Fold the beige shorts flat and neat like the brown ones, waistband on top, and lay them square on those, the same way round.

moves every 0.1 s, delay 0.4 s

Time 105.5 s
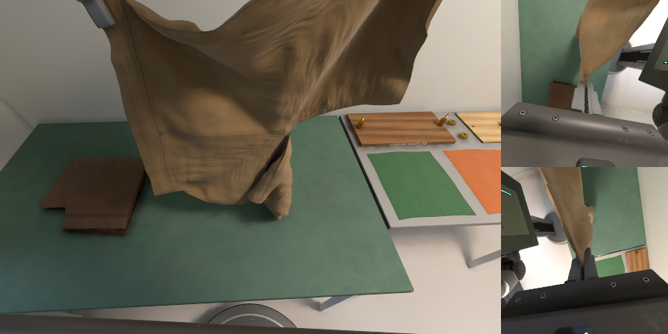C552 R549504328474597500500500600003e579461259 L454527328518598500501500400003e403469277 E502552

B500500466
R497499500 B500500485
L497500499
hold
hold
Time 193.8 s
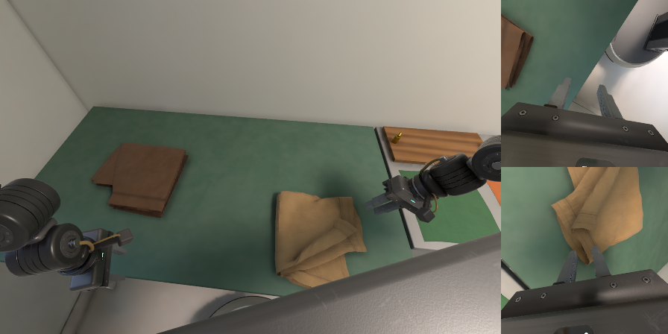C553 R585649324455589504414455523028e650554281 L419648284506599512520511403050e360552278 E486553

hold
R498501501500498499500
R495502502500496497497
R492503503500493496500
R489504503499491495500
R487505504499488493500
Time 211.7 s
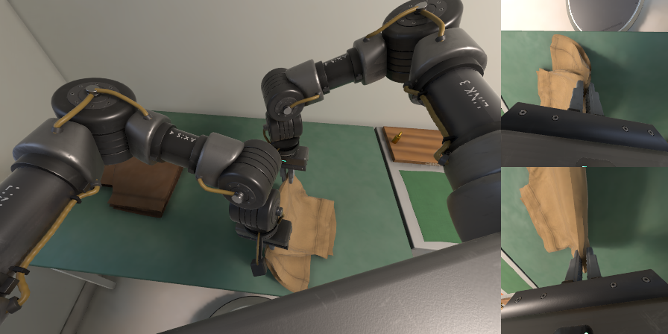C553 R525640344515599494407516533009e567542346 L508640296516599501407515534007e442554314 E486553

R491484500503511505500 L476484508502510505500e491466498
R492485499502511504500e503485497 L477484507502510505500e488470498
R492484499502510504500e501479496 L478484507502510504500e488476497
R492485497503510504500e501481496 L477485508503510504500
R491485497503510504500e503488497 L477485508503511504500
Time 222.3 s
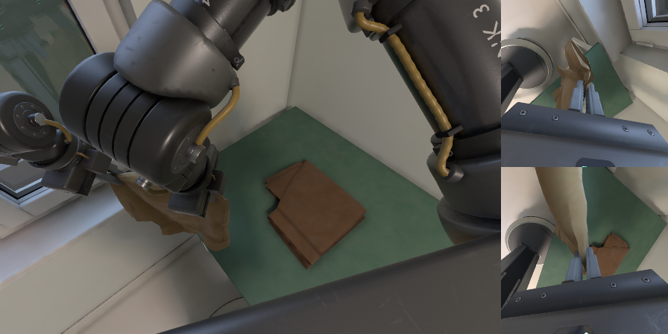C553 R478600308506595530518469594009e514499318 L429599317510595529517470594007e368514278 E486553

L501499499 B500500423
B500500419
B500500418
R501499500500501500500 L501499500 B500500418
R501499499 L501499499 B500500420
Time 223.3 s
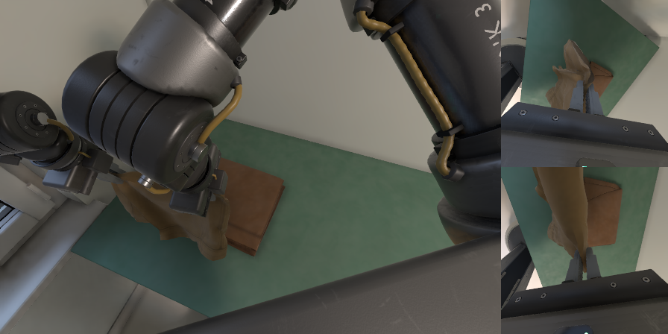C553 R478600308506595530518470594009e511499318 L429600317510595529517470594007e367514273 E486553

B500500465
L499500498 B500500477
R499500499 B500500489
R498500499 L498500498
L498499499
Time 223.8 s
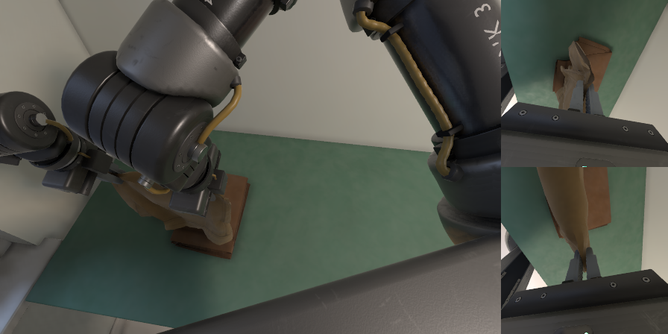C553 R478600308506595530518470594008e514499317 L429599317510595529517469594007e368514277 E486553

hold
R501499500 L501499500500500501500
hold
hold
hold
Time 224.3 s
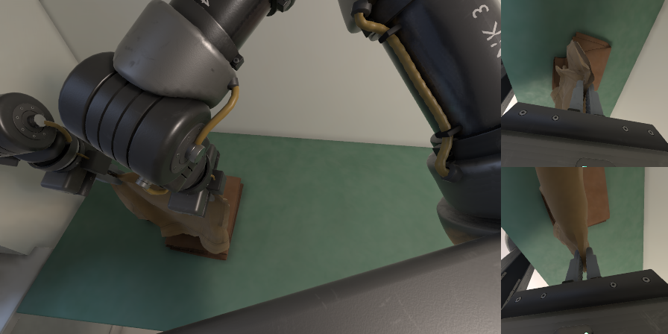C553 R478600307506595530518470594008e514499317 L428600317510595529517469594007e368514277 E486553

hold
hold
hold
hold
hold
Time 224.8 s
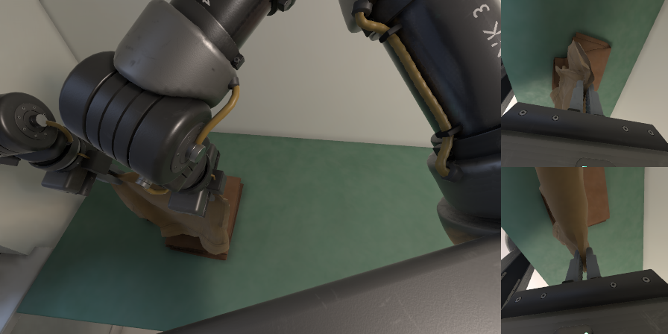C553 R478600308506595530518470594008e514499317 L429600316509595529517470594007e368514277 E486553

hold
hold
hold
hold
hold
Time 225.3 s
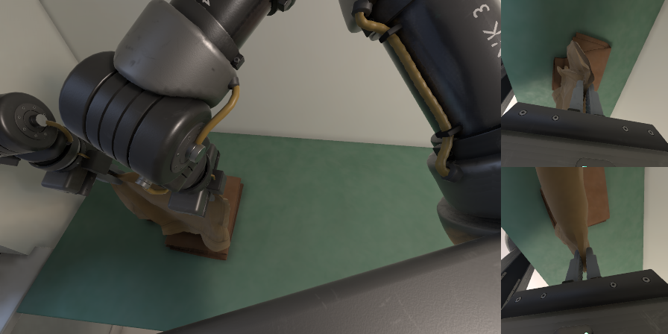C553 R478600308506595530518470594008e514499317 L429600316509595529517470594007e368514277 E486553

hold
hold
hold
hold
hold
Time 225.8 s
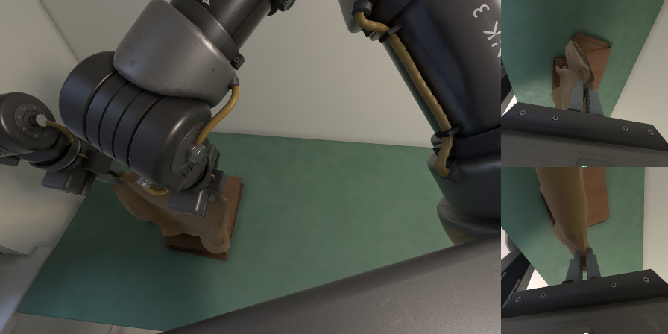C553 R478600308506595530518470594008e514499317 L429600316509595529517470594007e368514277 E486553

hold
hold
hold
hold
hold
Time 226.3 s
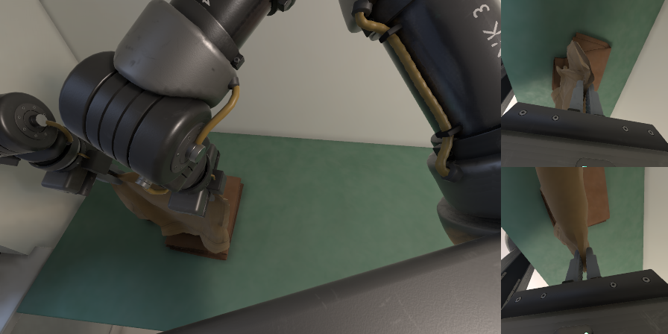C553 R478600308506595530518470594008e514499317 L429600316509595529517470594007e368514277 E486553

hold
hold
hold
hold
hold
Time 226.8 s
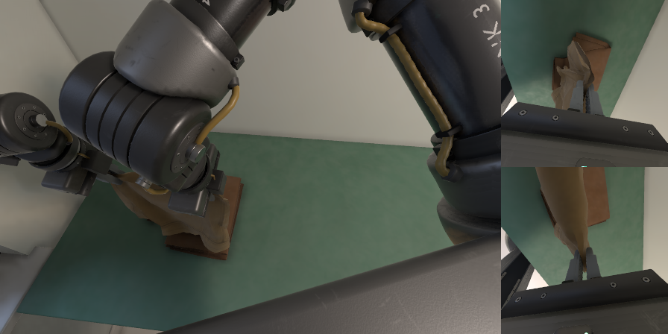C553 R478600308506595530518470594008e514499317 L429600316509595529517470594007e368514277 E486553

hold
R500500499 L499501499500500499500
R499501498501499500500 L497503497500499498500
R497503497 L496504495
R496504496500499500500 L495505494500499500500
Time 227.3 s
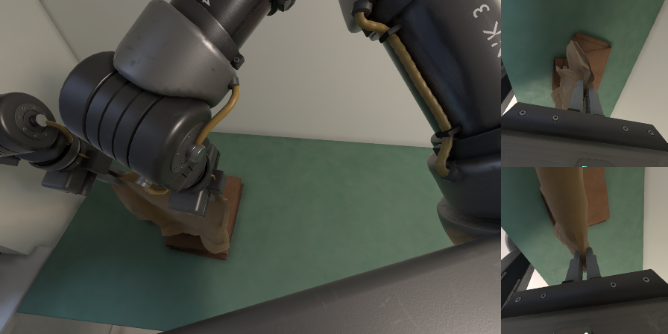C553 R478600308506595530518470594008e514499317 L429600316509595529517470594007e368514277 E486553

R495506495499499500500 L494506494
R495508495 L494508494500499500500
R494510496500499500500 L494509494499499500500
R494511496500499500500 L494511494
R495511497499499501500 L495512496499499501500
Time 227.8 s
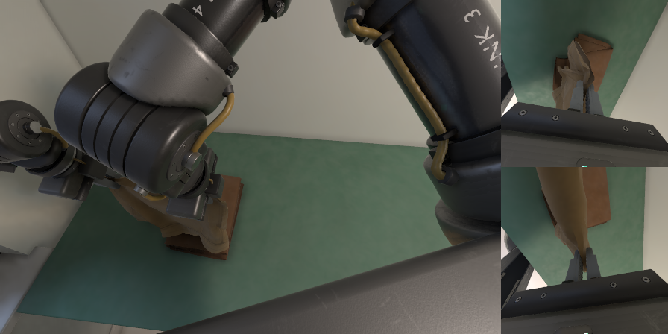C553 R477602306505595530516469594008e512500317 L427602315510595529515469594007e366516276 E486553

R498512498 L497513497
R500513501499500500500 L499513500
R500514502499500500500 L500514502499500500500
R499514502498500500500 L500514502498500500500
R500514503 L500514503
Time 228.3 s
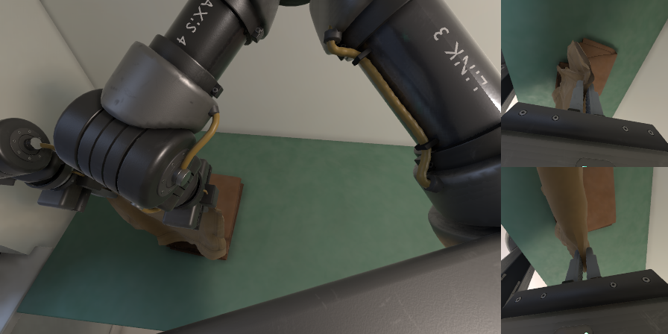C553 R474608305504596529514471595008e508505317 L424608312509595528514471595007e364521275 E486553

R501513505498500501500 L500513505499500501500
R502512506 L501512506498501501500
R502511508498501501500 L502511508498501501500
R502511508497501500500 L502511509498500500500
R501511509497500500500 L501511509497500500500e506504508
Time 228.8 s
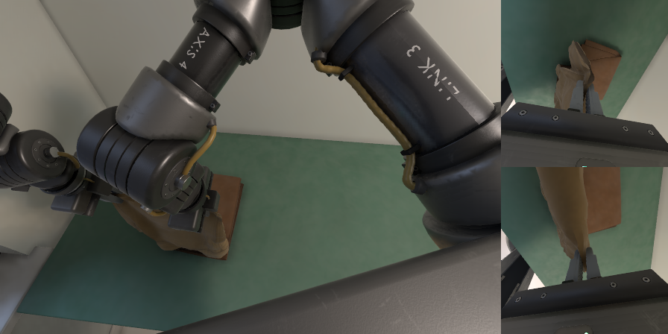C553 R474615306505596527514473595008e506510319 L424614313509596526513473595007e363525277 E486553

R501511510498500501500 L501511510
R501510511498500501500 L502510510498500501500
R502510510497500500500 L502510510497500501500
R502510510497500500500 L502510510
R502510510498501501500e508507508 L501510510498500500500
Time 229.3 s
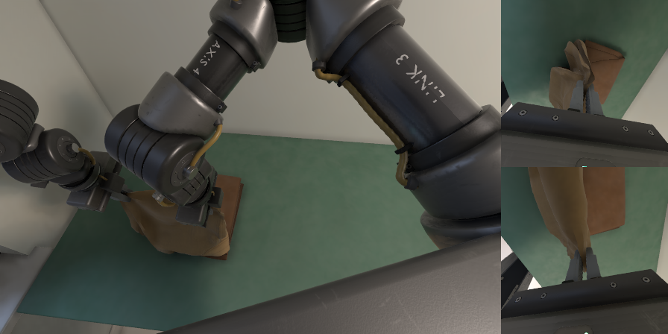C553 R474621310503597523514477596008e510517325 L424621318509597522514477596007e366530282 E486553

R502510510498500501500e508506507 L501510510498500500500
R501509510497500501500 L501508510497501501500
R502508510 L502508509
R502507509498500500500 L502507509498500500500
R501506507498500500500 L501506508498500500500
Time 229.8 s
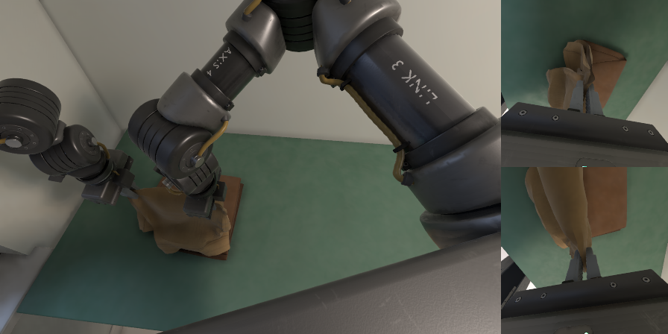C553 R475627316503598518515481597008e514522330 L425627323508598518514481597007e370534287 E486553

R500504505 L500504506
R501503504 L500503504
R501502503499501501500 L501502503499500500500
hold
hold
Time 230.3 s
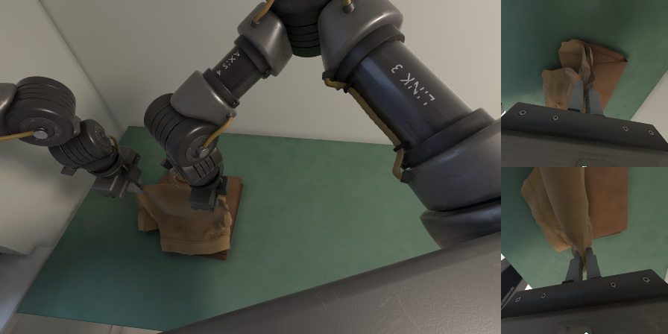C553 R475630320502599515514485598008e516525332 L425630328508599514515485598007e372536290 E486553

hold
R500499500
hold
hold
hold
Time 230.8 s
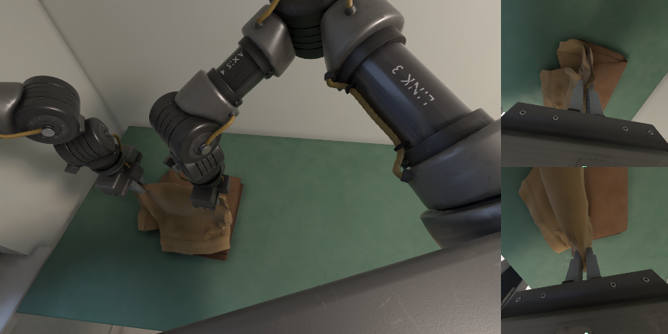C553 R475631321502599514515486598008e518526333 L426631329508599513514486598007e373536291 E486553

R501501503499499500500 L500501502499500501500
R501503505 L500503504
R502505509498500500500 L501505508498500501500
R502507511497500500500 L502507511498500501500
R502510514496500500500 L502510514497500501500
R503512515496500500500 L502512516496500500500
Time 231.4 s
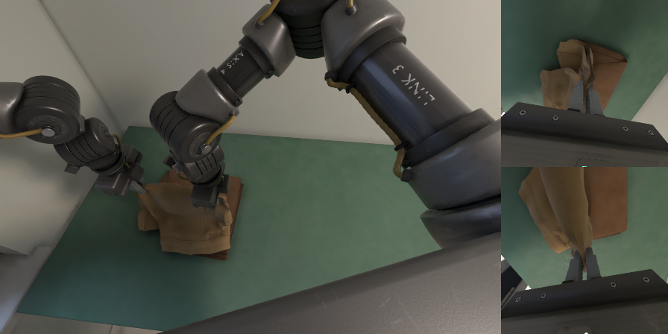C553 R476631322502599513514486598008e519526334 L426631329507599512514487598007e374537292 E486553

R503512517496501501500 L502512517496500500500
R503513517496501501500 L502512517496500501500
R503513516495500501500 L503513516495501501500
R503514516495500501500 L503514516495501501500
R502514516495500501500 L502514516495500502500
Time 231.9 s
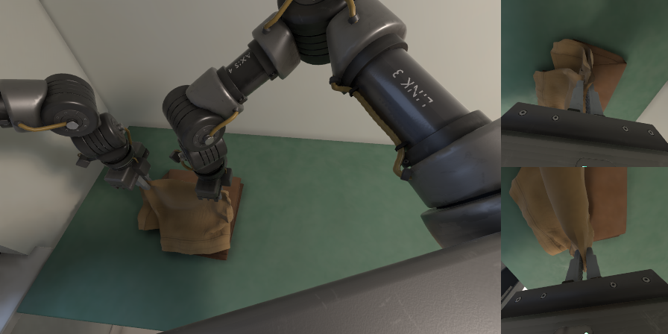C553 R477636329502600508514492599008e523531338 L426636336506600507514492599007e380540297 E486553

R502514515495500501500e504511503 L502514516495500502500
R503514514495500501500 L502515515495500502500
R502515514495500501500 L502515514495500502500
R502516515494500501500 L502515514495500502500
R502515515494500501500 L502516514495500502500
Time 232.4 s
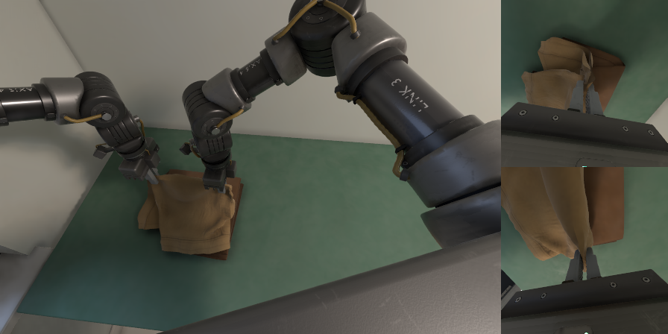C553 R478643337500600499514501599008e528538340 L427643344504600499515501599007e391545304 E486553

R503515514495500501500 L502516515495500501500
R503516513495500501500 L502516514495501501500
R502514511496501501500e502519501 L501514512496501501500
R502511510496501501500e502519501 L502512509497500501500
R501509507497500500500e500513500 L501508507498500501500
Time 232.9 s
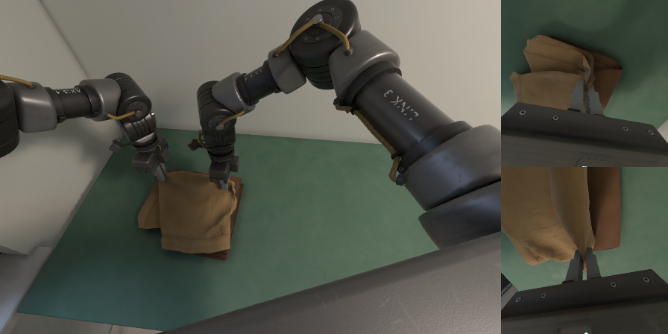C553 R479651345499599490514510598008e529545342 L428651352502599489514511598007e407553310 E486553

R501507504 L501506505
R500504501499500500500 L500504502499500500500
hold
hold
hold
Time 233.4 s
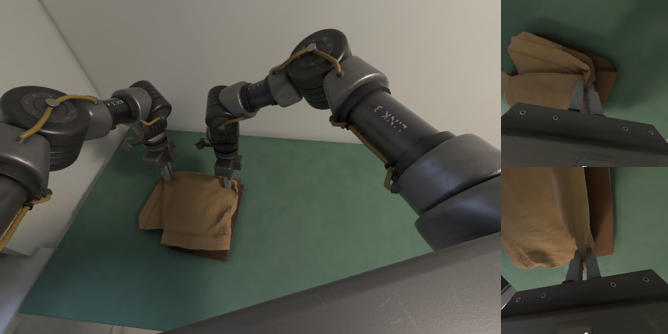C553 R479658350498599483514517598008e528553342 L429658357501599483515517597007e421561313 E486553

hold
R500500500
hold
hold
R500501500 L501500500
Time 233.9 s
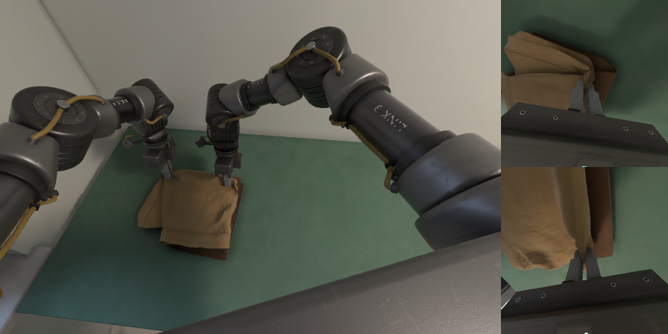C553 R479657350497598483514517597008e529553342 L429657357501598483515517597007e422561313 E486553

R500502501 L501502501
R500504501500500499500 L501504502
R501505502 L501505502
R501507502501500500500 L500506502
R501508501 L501507502
R501507501 L501507501501501500500
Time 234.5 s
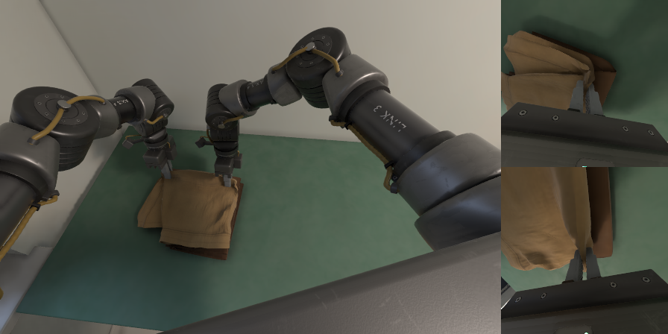C553 R480658350497598483514517597008e529553342 L429658358501598483515517597007e423561313 E486553

R501506501 L500507501
R500505501 L499505501
R500504501501500499510 L500504501500500500507
R501503502501500499505 L500502502501500500500
R501502503502500499514 L500502503502500500510
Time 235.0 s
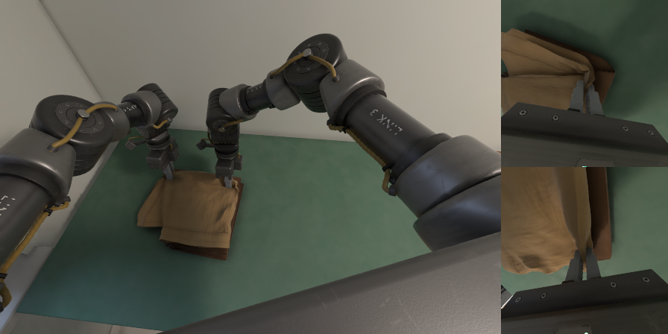C553 R480661351498599484514516598008e528556341 L430661359501599484515516597007e425565313 E486553

R501501504502500500500 L500500504502500500500
R500499504503500500517 L501499505503500499508
R501499505504500499500 L502499505504500499500
R501499505504500499509 L501499505504500499509
R501499505503500499500 L501499505503500500500
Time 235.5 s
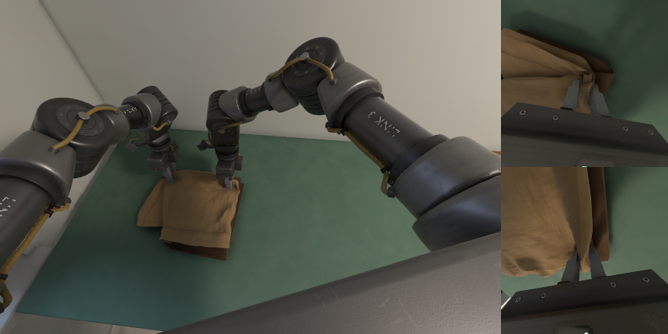C553 R480662352499599486515514598014e528556341 L430662360501599485515514598022e425566312 E486553

R501499505503500500507 L500499506503499500507
R501500505503500500500 L502500505503500499500
R501500504503500500500 L500500504503500499500
hold
R499499501 L499499501
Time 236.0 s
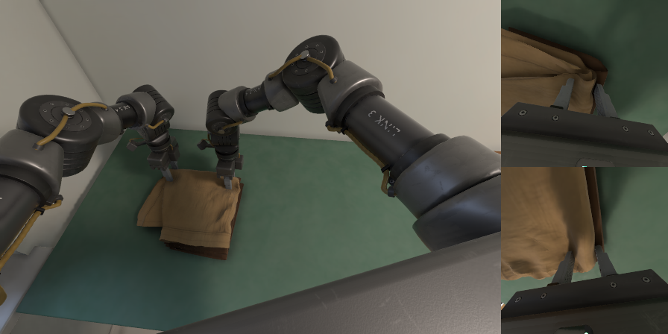C553 R481662355500600491515509599046e528555341 L431662362502600491515509598046e422564312 E486553

hold
L501500500
hold
hold
hold
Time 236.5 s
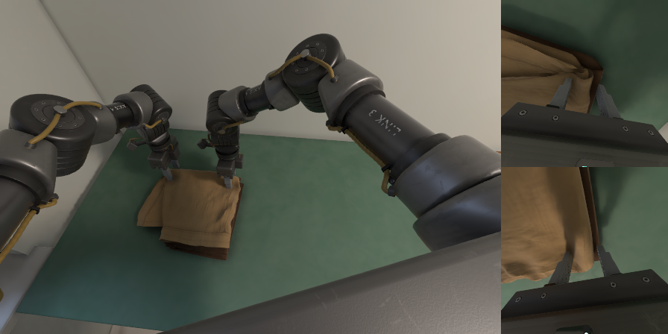C553 R481662356500600495515505599047e528555341 L431662364503600494515505599046e420564312 E486553

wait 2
R501498500 L501498500
R501494499501501500500 L501494500501500500500
R501490500502501500500 L500490500
R500487500502500500503 L499487500502500500503
R501484500502500500500 L500484500502500500500
R503482500502500500500 L498482500502500500500
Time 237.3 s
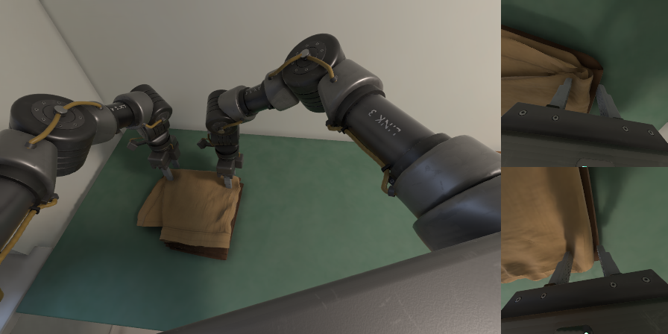C553 R481661356500600495515505599047e528554341 L431661364503600494515505599046e420563312 E486553

R506482497502500501500 L497481500502500499500
R509484494502500502500 L493481499503500498500
R512485492502500503500 L492482498503500497500
R513485491502500503500 L490482497503500497500
R514486492502500503500 L490483497502500496500
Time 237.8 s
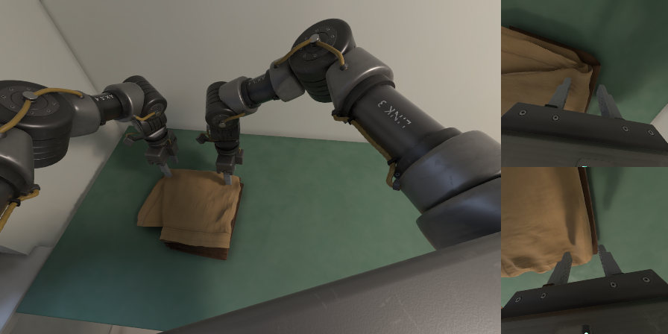C553 R482654356499600499515502599050e532548343 L430654364503600498515502599049e413555312 E486553

R513487492502500503500 L490483498502500497500
R511488493502500503500 L492485498502500497500
R510490493502500503500 L493487499502500498500
R508493495 L495491499501500498500
R505495497501500501500 L496494499
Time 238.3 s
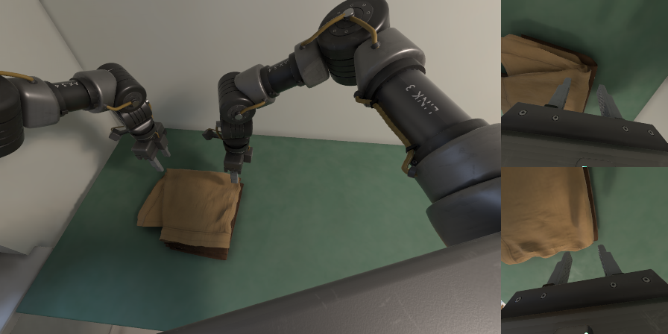C553 R488646352494600503515498599050e544541345 L426645363508600502515496599049e400548308 E486553

R502497499 L498496499
hold
hold
hold
L500500498500498500500
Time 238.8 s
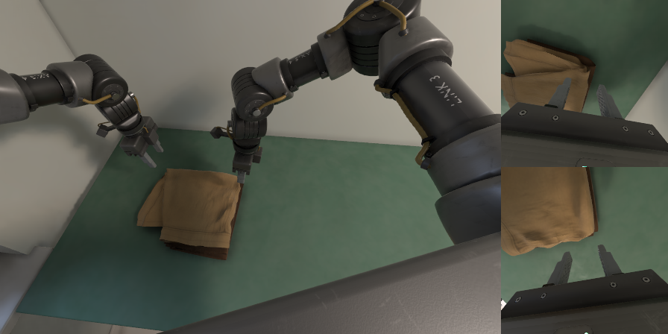C553 R492642350491599505516496599050e549539346 L423640363511599505515494599049e395545306 E486553

L500500496500496500500
L501499493500493500500
L501498491499491500500
L501498488499489500500
L501498485499487500500
L502498482498484501500
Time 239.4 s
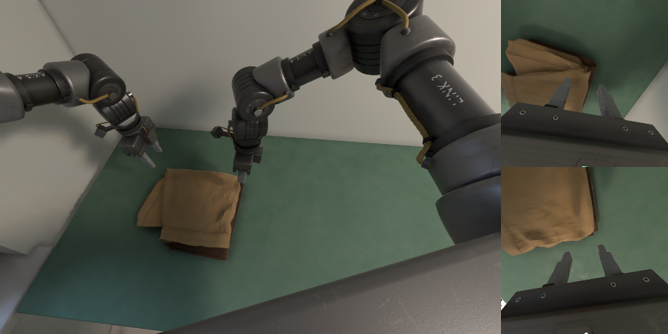C553 R492642350491599506515496599050e550539346 L423639361511599505511494599049e393545305 E486553

L502497481498482501500
L502497480498481501500
L502497480498481500500
L503498480497481500500
L502498480497482500500
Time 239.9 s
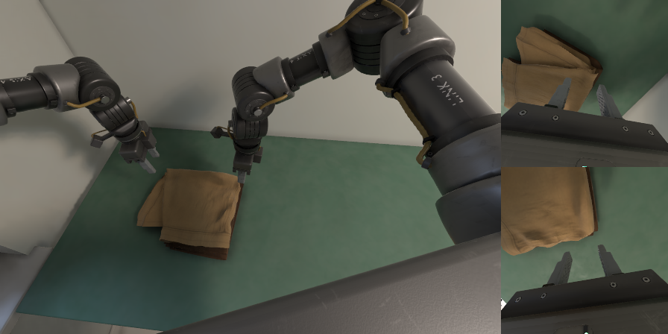C553 R492642350491599506515496599050e550539346 L424638354509599505488496599049e388545302 E486553

L503498480498482500500
L502497479498481501500
L502497480498481501500
L502497480497481500500e495497496
L503499480497481500500e496492497
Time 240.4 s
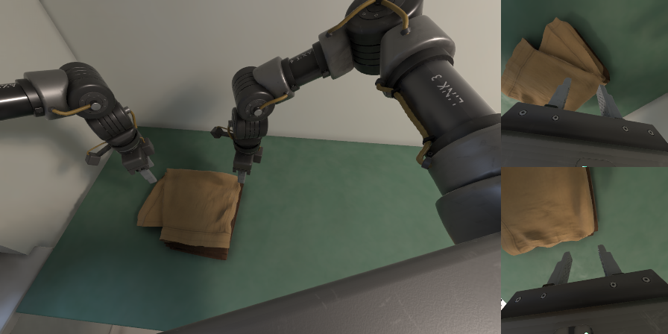C553 R492642350491599506515496599050e550539346 L425637345507600504459499591049e383546299 E486553

L503499480498482500500e497493497
L504499480498482501500
L504499480498481501500
L504501480497481500500e497497498
L504501480497481499500e496493497
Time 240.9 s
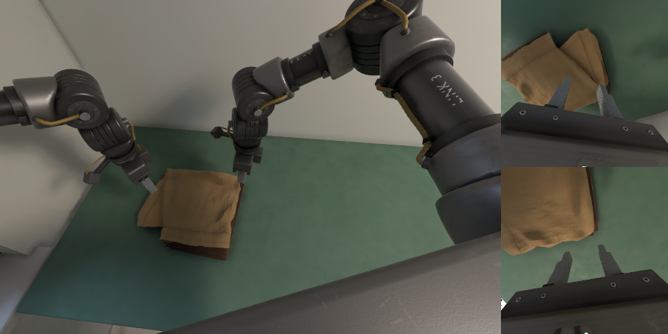C553 R492642350491599506515496599050e550539346 L426636334505600502429502570049e379544296 E486553

L504501480497481498500e496497496
L505502480497482498500
L506502481497482498500
L506503480497481498500
L506504480498481498500
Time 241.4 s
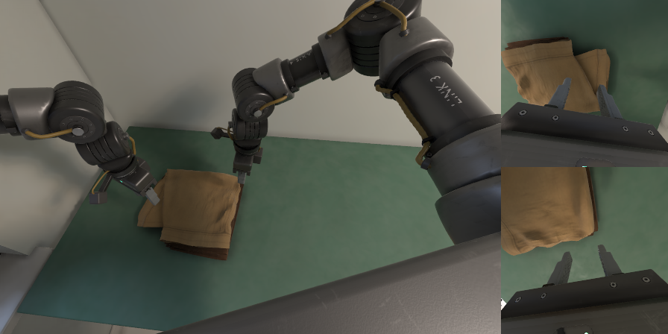C553 R492643350491599506515496599050e549539346 L428637323505600500410504543049e377543295 E486553

L506505480498481498500
L507505481497482498500
L506505481497482498500
L506504481497481499500
L507505480497481498500
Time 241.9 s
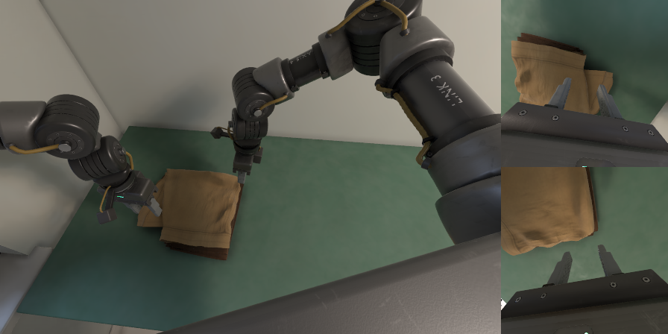C553 R492642350491599506515496599050e549539346 L431638314508600498401508514049e374546293 E486553

L507505480497482498500
L506505480498482498500e496506496
L506504481498482498500
L507504481497481498500
L507505480497481498500
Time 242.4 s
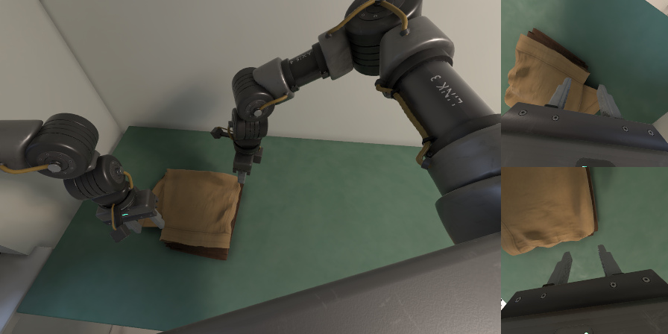C553 R492642350491599506515496599050e549539346 L435641303513599496403512477049e371552290 E486553

L507505480497482498500
L507505481497482498500
L508506482497481498500
L509508483497481498500
L510509485497482498500
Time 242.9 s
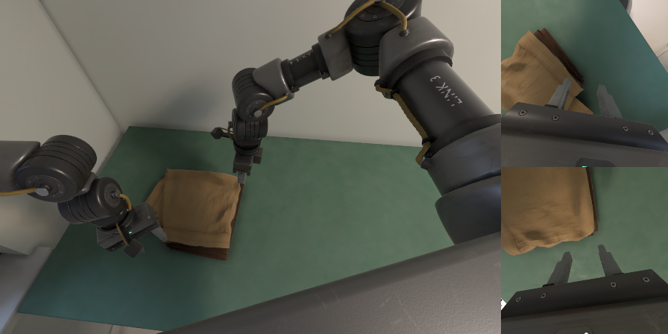C553 R492643350491599506515496599050e549539346 L438643293517598497417513447049e369556288 E486553

L512510486496482498500
L513512486495482497500
L514513487494483496500
L515514488494483496500
L516515490494483496500
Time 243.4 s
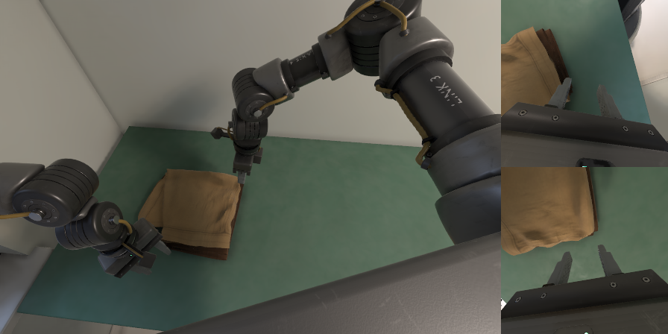C553 R492643350491599506515496599050e549539346 L442647286521598498436512424049e369561287 E486553

L516516490494483496500
L516516490494482497500
L516515490495482497500
L515514490495484497500
L513513492496486497500
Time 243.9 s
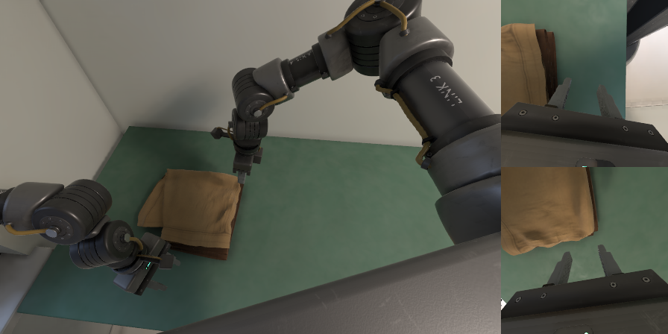C553 R492643350491599506515496599050e550539346 L450654279529596496467506406049e371574286 E486553

L510511494496489497500
L509508495497491497500
L506506496498493498500
L505504496499495499500
L502502498499497500500
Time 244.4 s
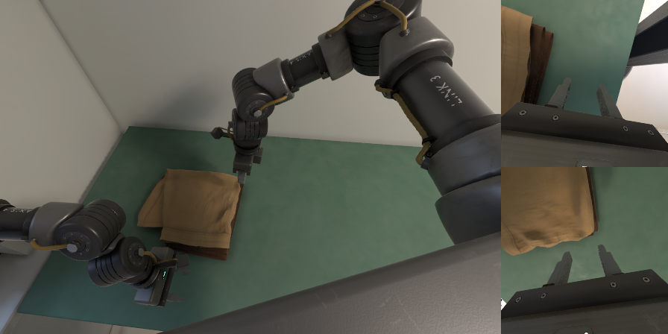C553 R492643350491599506515496599050e549539346 L458662274535594497495498400049e373584283 E486553

hold
L500500500500500500500
hold
L500500500
L500500500500500499500
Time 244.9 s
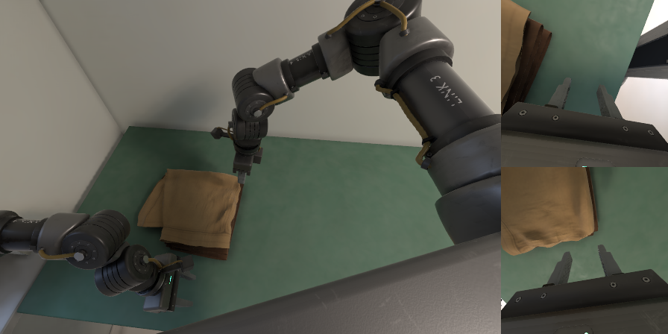C553 R492643350491599506515496599050e549539346 L460664273537593497505495400049e373587282 E486553

L499501501499499497497
L499501501499499495500
L499501501498499494497
L498501502498498492500
L498502502498498491497
L497503502498498490500
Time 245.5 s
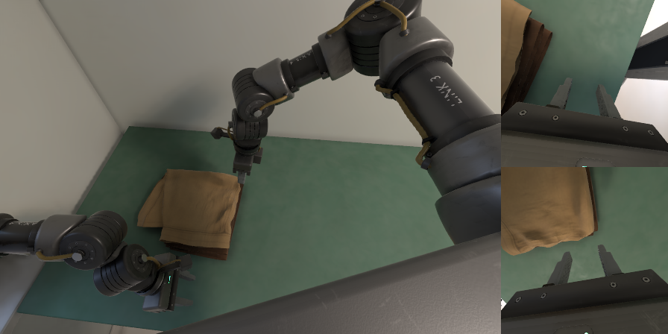C553 R492643350490599506515496599050e549539346 L460665273541591497505494400046e370588278 E486553

L497502502498498490496
L497502503498497490500
L498502503497498491500
L498502502497498492500
R501500500 L498502501498498493497
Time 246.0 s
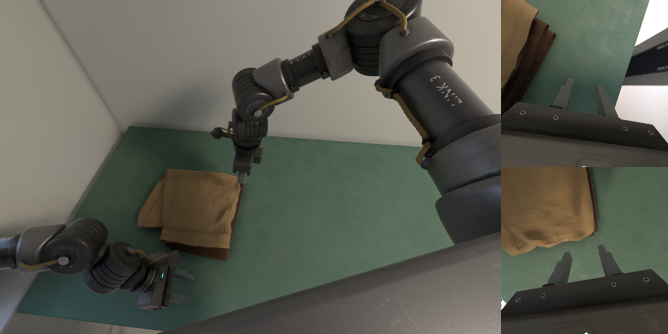C553 R492643350491599506515496599050e549539346 L459666274553585495507490401036e364589269 E486553

L499501501499499494500
L499501501499499496500
hold
hold
hold
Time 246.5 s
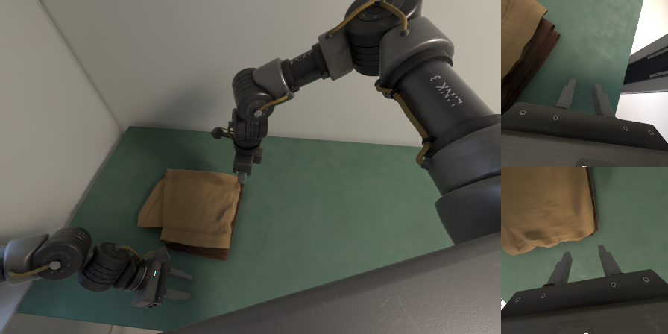C553 R492643350491599506515496599050e550539346 L457667275566575494508485402033e358591259 E486553

hold
R503499497500500500503 L499498500500500501503
R507498495500500500508 L497495500500501502510
R512496493500499500500 L495492500500501504500
R516495490500499500507 L494490499499501505509
R521494487499499500500 L492487499499502506500
